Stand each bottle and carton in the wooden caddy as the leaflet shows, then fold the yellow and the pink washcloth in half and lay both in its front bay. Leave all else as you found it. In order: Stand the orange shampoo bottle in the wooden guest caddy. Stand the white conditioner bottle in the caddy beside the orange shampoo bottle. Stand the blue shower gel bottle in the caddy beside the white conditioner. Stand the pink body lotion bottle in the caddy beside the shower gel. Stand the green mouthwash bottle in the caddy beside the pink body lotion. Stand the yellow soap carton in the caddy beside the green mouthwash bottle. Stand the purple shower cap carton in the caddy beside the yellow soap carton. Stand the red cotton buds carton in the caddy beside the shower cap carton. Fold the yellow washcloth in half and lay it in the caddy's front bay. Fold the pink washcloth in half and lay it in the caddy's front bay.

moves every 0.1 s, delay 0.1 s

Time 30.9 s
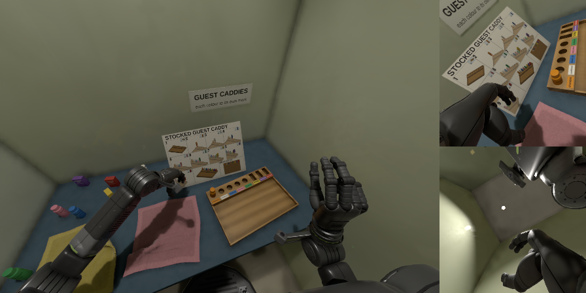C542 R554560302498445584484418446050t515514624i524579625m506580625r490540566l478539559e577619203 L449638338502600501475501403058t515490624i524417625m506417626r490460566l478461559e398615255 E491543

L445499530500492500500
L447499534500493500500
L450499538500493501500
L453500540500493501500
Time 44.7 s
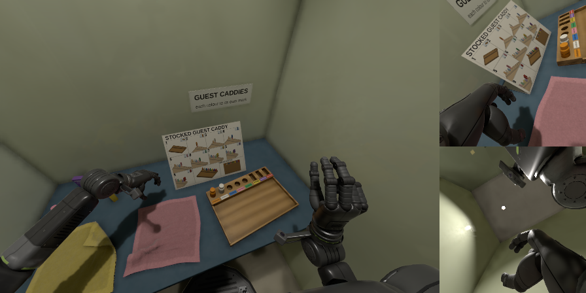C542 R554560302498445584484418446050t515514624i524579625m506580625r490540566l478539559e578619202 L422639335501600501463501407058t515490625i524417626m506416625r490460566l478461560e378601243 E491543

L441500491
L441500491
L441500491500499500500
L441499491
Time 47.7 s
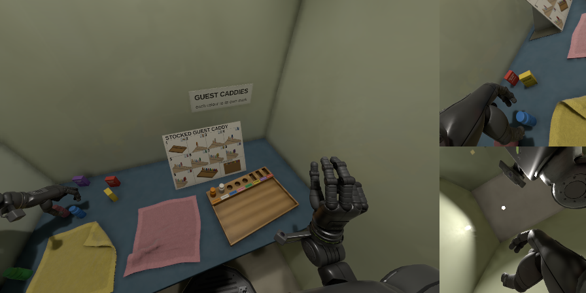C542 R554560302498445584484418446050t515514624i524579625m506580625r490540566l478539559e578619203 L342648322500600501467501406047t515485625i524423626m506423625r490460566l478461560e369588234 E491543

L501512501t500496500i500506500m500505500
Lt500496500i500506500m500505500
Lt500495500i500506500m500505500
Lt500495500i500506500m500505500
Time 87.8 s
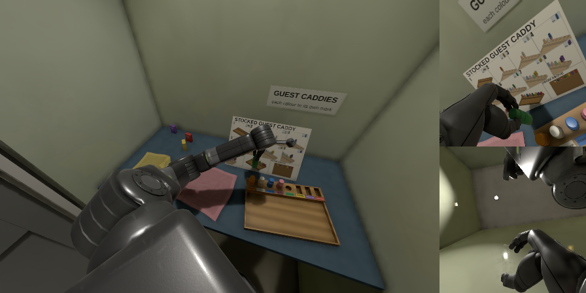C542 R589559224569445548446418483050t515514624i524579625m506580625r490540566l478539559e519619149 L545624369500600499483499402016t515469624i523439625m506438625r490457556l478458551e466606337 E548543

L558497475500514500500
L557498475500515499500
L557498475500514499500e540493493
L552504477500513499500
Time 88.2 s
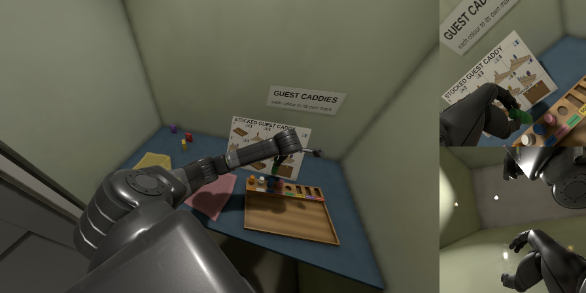C542 R589559224569445548446418483050t515514624i524579625m506580625r490540566l478539559e518619149 L567623359500600499465499406016t515469624i523439625m506438625r490457556l478458551e483606335 E548543

L548512479500512500500
L536524484500509500500
L524533490500506499500
L511536496500503499500
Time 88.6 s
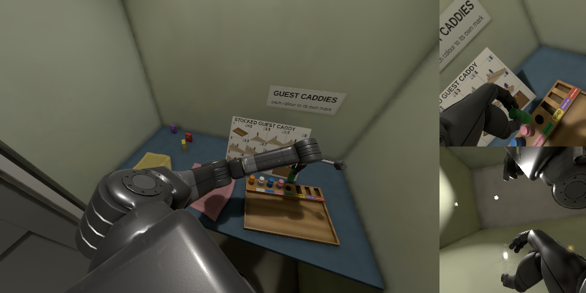C542 R589560224569445548446417483050t515514624i524579625m506580625r490540566l478539559e518619149 L584631352499600499451499413016t515469624i523439625m506438625r490457556l478458551e496605330 E548543

L504534499
L500524500
L499512500
hold
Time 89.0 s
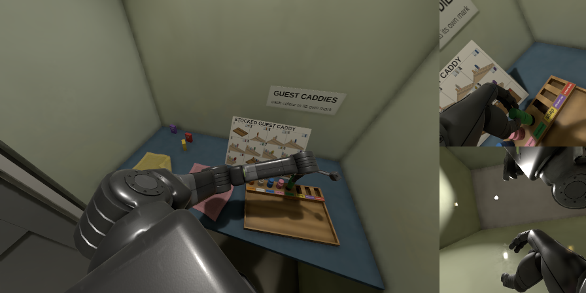C542 R589560224569445548446418483050t515514624i524579625m506580625r490540566l478539559e518619149 L585640351500600499450499413016t515469624i523439625m506438625r490457556l478458551e495608327 E548543

hold
L500499501
L500500501i500504499m500506497
L500501501501500500500
L500501500
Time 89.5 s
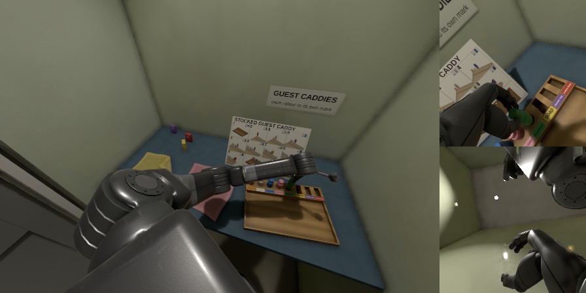C542 R589560224569445548446418483050t515514624i524579625m506580625r490540566l478539559e518619149 L585641351500600499450499413016t515469624i524439625m506438625r490457556l478458551e495608327 E548543

L500502500502500500500
L501502500502500500500
L501503500502500500500
L501503499502500500500
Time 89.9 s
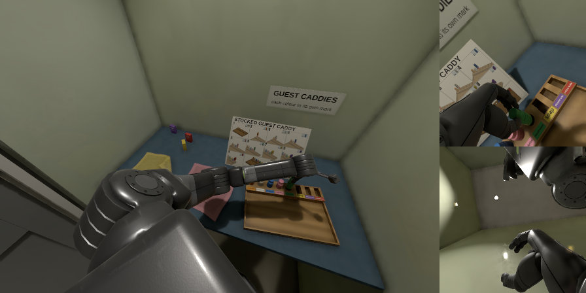C542 R589560224569445548446418483050t515514624i524579625m506580625r490540566l478539559e518619149 L585642351500600501450501413016t515469624i524439625m506438624r490457556l478458551e495609327 E548543

L500504500
L500504500
L500505501
L500505500
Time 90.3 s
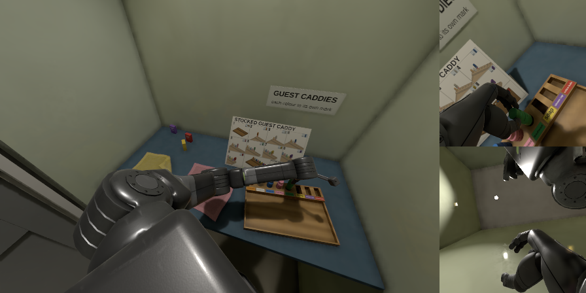C542 R589560224569445548446418483050t515514624i524579625m506580625r490540566l478539559e518619149 L586643351500600503450503413016t515469624i524439625m506438624r490457556l478458551e495609326 E548543

L500506500
L500505500
L500505500
L500505500
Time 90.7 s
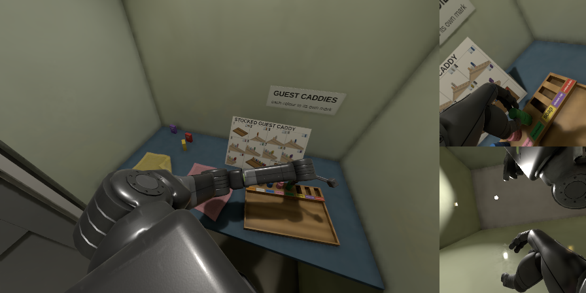C542 R589560224569445548446418483050t515514624i524579625m506580625r490540566l478539559e518619149 L586646351500600503450503413016t515469624i524439625m506438624r490457556l478458551e495610325 E548543

L500506500
L500505501
L500505501
L500505501
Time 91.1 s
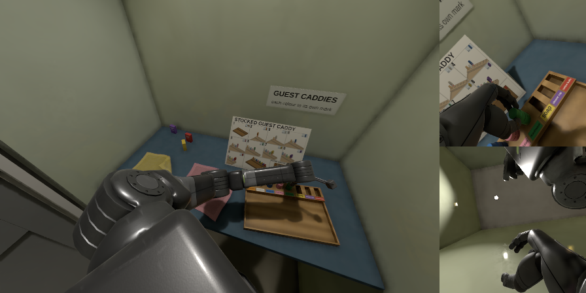C542 R589560224569445548446418483050t515514624i524579625m506580625r490540566l478539559e518619149 L586648351500600503450503413016t515469624i524439625m506438624r490457556l478458551e494610325 E548543

L500506500
L500505500e500499502
L500505500t502490498i499505499m500506498
L500504501
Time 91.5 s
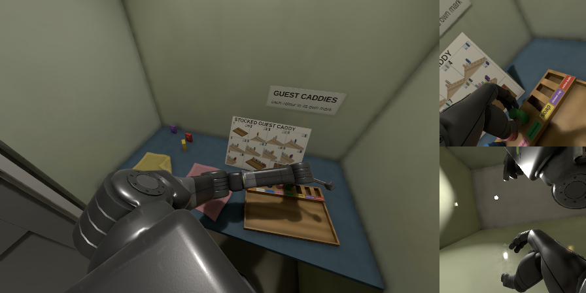C542 R589560224569445548446418483050t515514624i524579625m506580625r490540566l478539559e518619149 L586650351500600503450503413016t515469624i524439625m506438624r490457556l478458551e494611325 E548543

hold
L500499500
hold
L500500501
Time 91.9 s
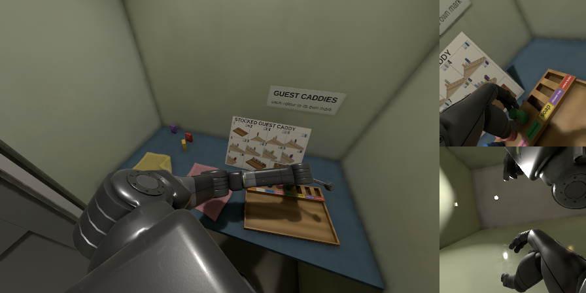C542 R589559224569445548446418483050t515514624i524579625m506580625r490540566l478539559e519619149 L586650351500600503450503413016t515470624i524439625m506438625r490457556l478458551e494610325 E548543

L500500501
hold
hold
Lt500493498i499503499m500503499
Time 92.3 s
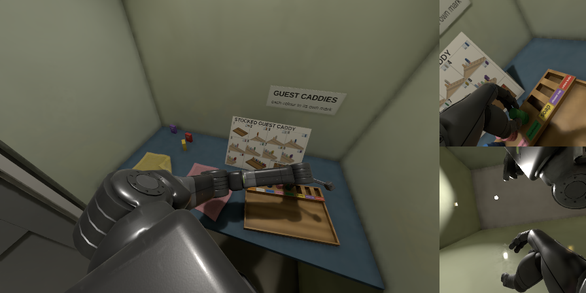C542 R589559224569445548446418483050t515514624i524579625m506580625r490540566l478539559e518619149 L586650351500600503450503413016t516470624i524439625m506438625r490457556l478458551e494610325 E548543

L500499501t500498500i500501500m500501500
Lt500501500i500499500m500499500
L500498501t500501500i500498500m500499500
L500498500t500502500i500498500m500498500
Lt500502500i500497500m500497500
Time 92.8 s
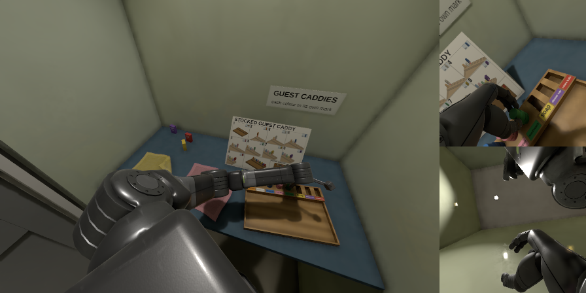C542 R589559224569445548446418483050t515514624i524579625m506580625r490540566l478539559e518619149 L586650351500600503450503413020t516472625i524437625m506437625r490457556l478458551e494610325 E548543

L500498500t500506500i500493500m500493500r500501502l500501501
L500496500t500511500i500488500m500488500r500504503l501503503
L500485501t500515500i500484500m500484500r500501505l500501504
L497474502t500517500i500483500m500483500r500501504l500501503
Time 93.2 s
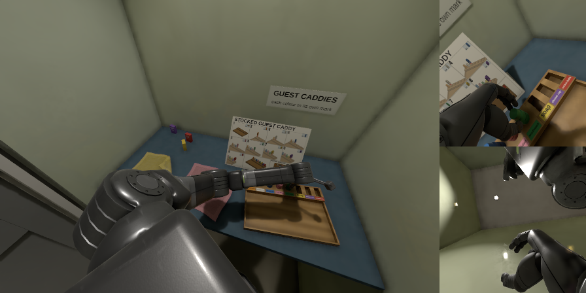C542 R589559224569445548446418483050t515514624i524579625m506580625r490540566l478539559e518619149 L586649351500600503450503413033t515478625i524430625m506429625r490459557l478460552e494610325 E548543

L482471509500497500500t500515500i500485500m500485500r500499505l500499504
L464477516500494501500l501501504
L449487523500492501500r500500503l501501504
L443493525500492500500r500500502e453502515
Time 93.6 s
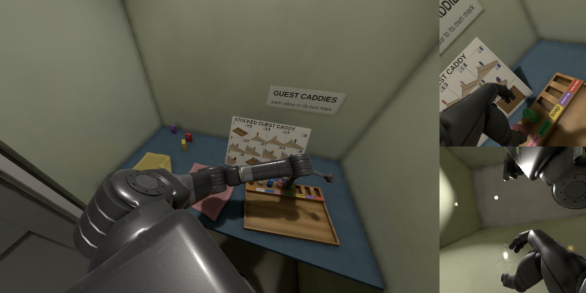C542 R589560224569445548446418483050t515514624i524579625m506580625r490540566l478539559e518619149 L579640354500600503453503412071t515496625i524410626m506410625r490459563l478460557e490609329 E548543

L442497526499491500500e450500513
L442498526499491500500r500501501e451498511
L443498526499491500500e451496508
L443498526500491500500e450494507
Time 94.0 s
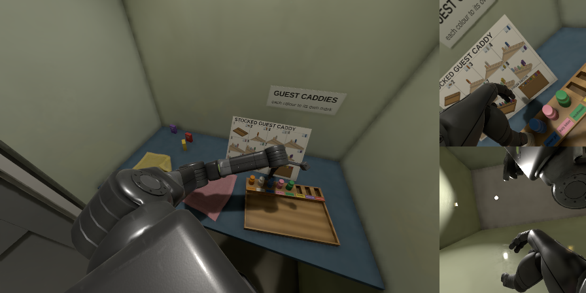C542 R589559224569445548446418483050t515514624i524579625m506580625r490540566l478539559e519619149 L558638363500600503463502407074t515498625i524410626m506409625r490459566l479461560e473609333 E548543

L443497526500491500500
L443498525500491501500
L443498526499491501500
L443498526499491500500
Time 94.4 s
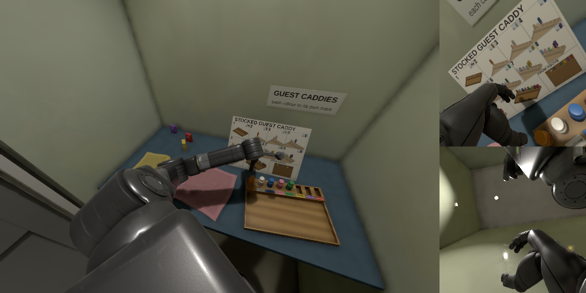C542 R589559224569445548446418483050t515514624i524579625m506580625r490540566l478539559e519619149 L534637374500600503476502403074t515498625i524410626m506409625r490460566l479461560e449605336 E548543

L444498527500491500500
L444498528500491500500e454475500
L445498529500491501500
L445497530500491500500
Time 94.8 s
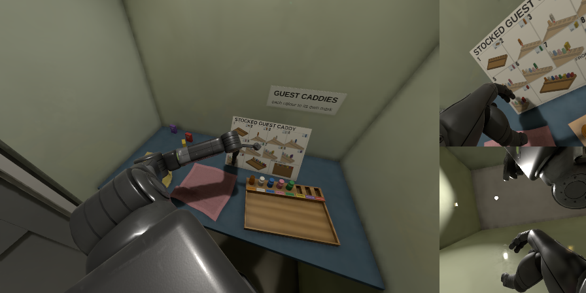C542 R589559224568445548446418483050t515514624i524579625m506580625r490540566l478539559e519619149 L515637383500600502486502401074t515498625i524410626m506409625r490460566l479461560e436599335 E548543

L446498531500491500500
L447497532500491500500
L448498533499491501500
L449497534499491501500
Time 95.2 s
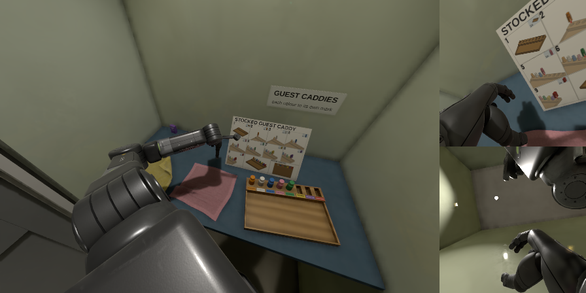C542 R589559224568445548446418483050t515514624i524579625m506580625r490540566l478539559e519619149 L491636396500600502499502400074t515498625i524409626m506409625r490460566l479461560e420586334 E548543

L448497536500491500500
L450497536500491500500e485478498
L450498536500491500500
L450497537500491501500
